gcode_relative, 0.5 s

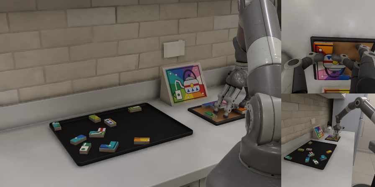R 347 -589 29, 1 3 -100, 43 90 3, 19, tips 0 -23 158, 30 94 176, 0 19 160, -30 95 176. Base. Camera -93 733 562, 55 -76 -33, -81 -58 -1

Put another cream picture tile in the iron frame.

G91 G1 X-0.6 Y-0.5 Z-1.3 A0.0 B0.0 C0.0 S17.5
M100 (thumb) 0.0 -7.7 3.8
M100 (middle) 0.0 10.6 5.0
